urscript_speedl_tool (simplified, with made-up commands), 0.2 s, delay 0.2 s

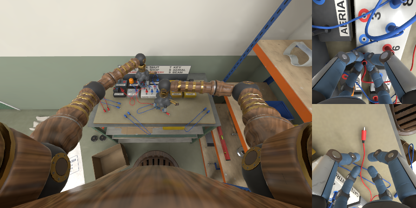R 53 820 440, 0 100 1, -97 0 -26, 33, tips 0 -26 179, 26 0 178, 0 26 179, -26 0 178. L -112 835 690, 1 100 -5, 71 -4 -70, 6, tips 0 12 178, 12 0 178, -1 -13 179, -14 1 179. Base. Head 0 60. Camera 919, 0 87 50, 100 0 0

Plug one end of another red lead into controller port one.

right: speedl(in_tool([-0.001, 0.000, 0.001, 0.00, 0.00, 0.00]), a=5)
right: rq_move(212)
right: set_thumb([0.000, 0.000, 0.000])
right: set_index([0.000, 0.000, 0.000])
right: set_middle([0.000, 0.000, 0.000])
right: set_ring([0.000, 0.000, 0.000])
left: speedl(in_tool([0.001, 0.000, -0.016, 0.00, 0.00, 0.00]), a=5)
left: rq_move(255)
left: set_thumb([0.000, 0.000, 0.000])
left: set_index([0.000, 0.000, 0.000])
left: set_middle([0.000, 0.000, 0.000])
left: set_ring([0.000, 0.000, 0.000])
set_base([0.000, 0.000, 0.00])
set_head([0.00, 0.00])
